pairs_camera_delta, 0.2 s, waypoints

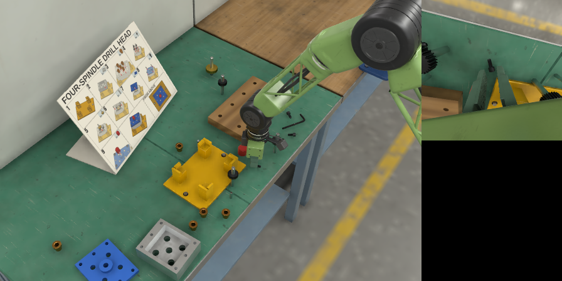R 138 71 1509, 0 66 75, -19 74 -64, 22. Base. Camera 1202, 0 -66 -75

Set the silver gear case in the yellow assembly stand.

position x=+0 y=+10 z=+11 rotation rx=+0.2 ry=+0.1 rz=+0.3 | base forward=+0 left=+0 turn_left=+0.0
